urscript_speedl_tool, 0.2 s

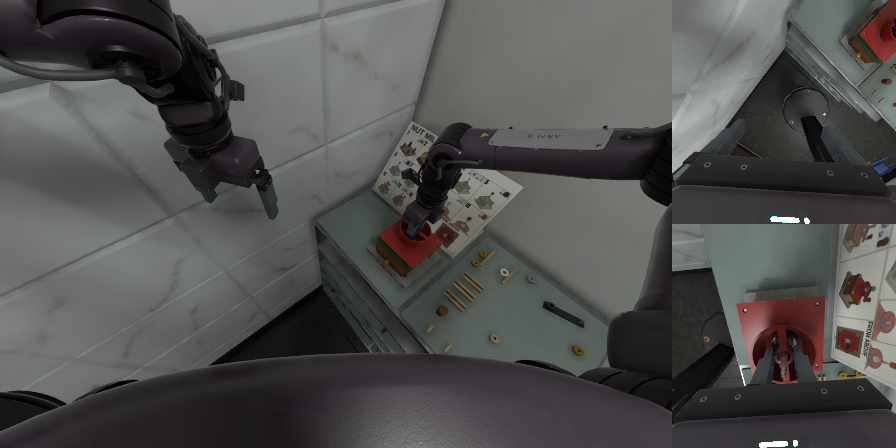R 233 567 383, 0 100 -2, 80 1 60, 27. L -163 303 258, 0 100 0, 95 0 -30, 110. Base. Camera 744, 0 82 57, 100 0 0

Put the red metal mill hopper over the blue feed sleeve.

speedl(in_tool([-0.001, 0.000, 0.007, 0.00, 0.00, 0.00]), a=5) # right
rq_move(255) # right
speedl(in_tool([0.000, 0.000, 0.000, 0.00, 0.00, 0.00]), a=5) # left
rq_move(0) # left
set_base([0.000, 0.000, 0.00])
